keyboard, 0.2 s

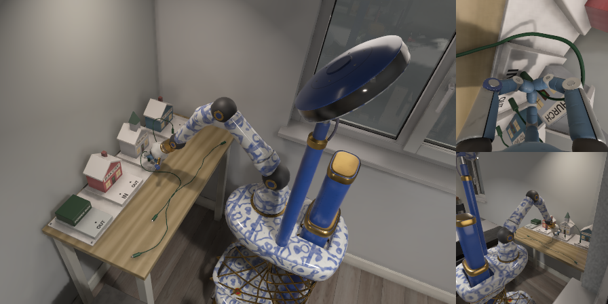R -283 1218 1221, -61 73 31, -64 -68 35, 0, tips 0 -5 130, 8 5 134, -9 5 134. Base. Camera 1277, 6 68 73, 100 -9 0

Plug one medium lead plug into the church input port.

> w1 z9 thumb 0 1 0
